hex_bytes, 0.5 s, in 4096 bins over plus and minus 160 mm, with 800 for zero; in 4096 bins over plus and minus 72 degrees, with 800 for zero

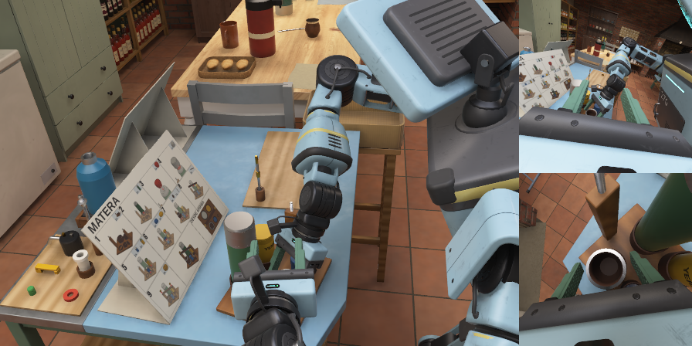R -6 818 753, -41 87 -28, -56 0 83, 82. L -14 525 553, 5 7 100, 100 -4 -5, 57. Base. Camera 909, -4 57 82, 100 8 0

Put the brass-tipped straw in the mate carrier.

8C6A7F3947F48028114098008008008008008007B4800800800
